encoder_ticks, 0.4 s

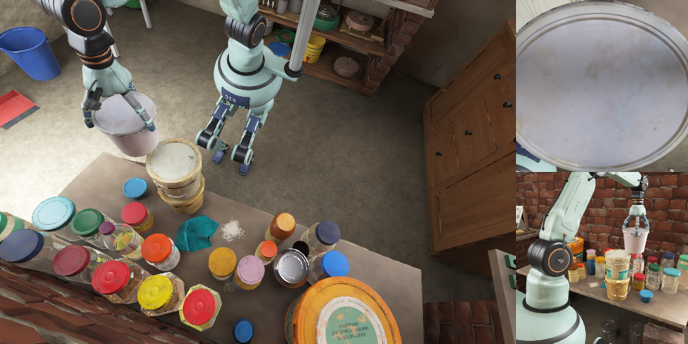R joints 12 16 76 3 74 84, 528 -101 483, 0 0 -100, -11 -99 0, 142, tips 0 -85 144, 71 39 146, -72 40 146. Torso joints 65. Base. Camera 828 327 977, -51 -8 -86, -37 92 13
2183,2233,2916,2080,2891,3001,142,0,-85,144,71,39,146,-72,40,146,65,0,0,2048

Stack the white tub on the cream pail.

2065,2207,2981,2055,2852,3122,135,0,-72,149,58,31,150,-57,30,151,65,0,0,2048
